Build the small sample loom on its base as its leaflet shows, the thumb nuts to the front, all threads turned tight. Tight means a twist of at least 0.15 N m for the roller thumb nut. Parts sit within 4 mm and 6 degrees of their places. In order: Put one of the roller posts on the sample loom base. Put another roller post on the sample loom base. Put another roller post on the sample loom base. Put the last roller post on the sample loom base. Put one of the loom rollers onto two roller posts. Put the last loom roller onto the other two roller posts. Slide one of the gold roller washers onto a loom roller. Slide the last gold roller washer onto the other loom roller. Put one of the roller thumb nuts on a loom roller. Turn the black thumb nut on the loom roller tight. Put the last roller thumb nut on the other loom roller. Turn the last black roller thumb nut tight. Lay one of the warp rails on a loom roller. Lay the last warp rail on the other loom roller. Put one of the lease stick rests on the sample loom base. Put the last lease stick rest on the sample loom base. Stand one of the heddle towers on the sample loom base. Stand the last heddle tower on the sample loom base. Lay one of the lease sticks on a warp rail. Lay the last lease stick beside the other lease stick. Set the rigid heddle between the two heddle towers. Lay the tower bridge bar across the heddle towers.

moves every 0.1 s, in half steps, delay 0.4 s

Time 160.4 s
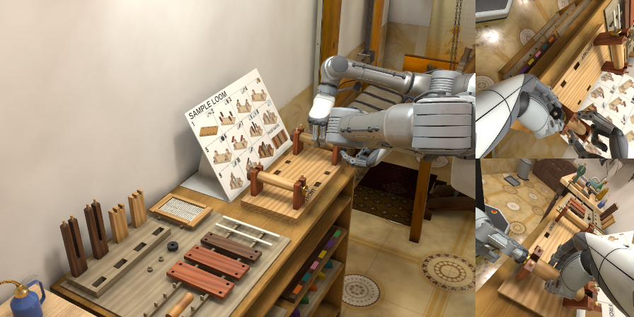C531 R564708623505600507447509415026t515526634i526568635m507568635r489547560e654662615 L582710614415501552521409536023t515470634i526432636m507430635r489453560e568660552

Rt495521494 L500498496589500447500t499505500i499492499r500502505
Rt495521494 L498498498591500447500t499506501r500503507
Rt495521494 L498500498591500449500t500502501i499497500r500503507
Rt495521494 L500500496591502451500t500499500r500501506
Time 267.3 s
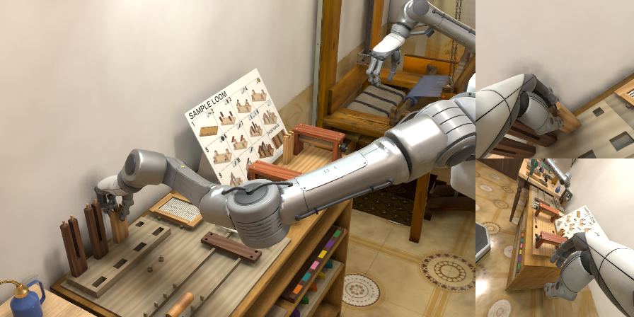C531 R617670656500600500412500452043t514521634i525580636m507580635r489543571e708647628 L416704523489599506584512448012t516465635i526437636m507436636r489456570e506648444

L544406520t501482494r500500497
L567422528498500498500t501482494r500499497
L584444537t501482494r500499497
L596468540t501482494r500499497e499488496
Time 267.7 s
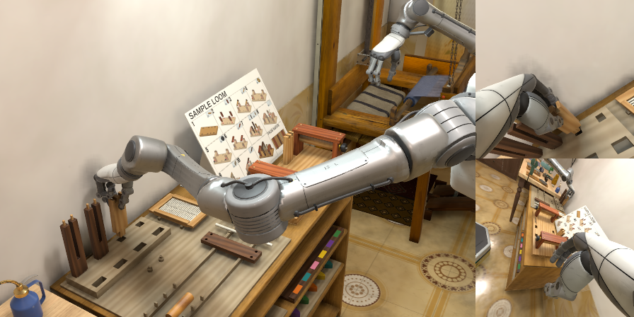C531 R617670656500600500412500452043t514521634i525580636m507580635r489543571e708646628 L418691524489599506584513448011t516464634i526437636m506437635r489456566e505641441

L601480543t501482494r500499498
L603484543499500496500t501482494
L603486543t501482494r500498499
L603486543t501482494
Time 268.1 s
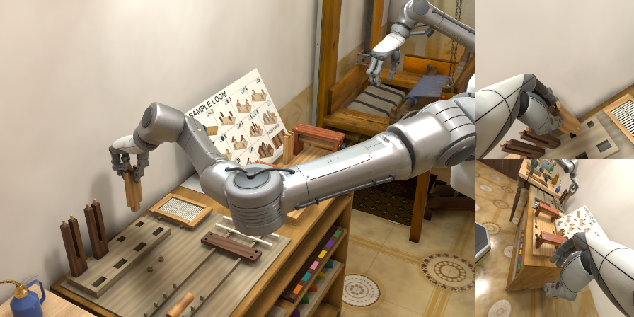C531 R617670656500600500412500452043t514521634i525580636m507580635r489543571e708646628 L433677531489599506585512448011t516464634i526437636m507437635r489455562e505636437

L605484545t501482494
L605486547t501482494
L603488547499500496500t501482494e490516549
L601488549t501482494
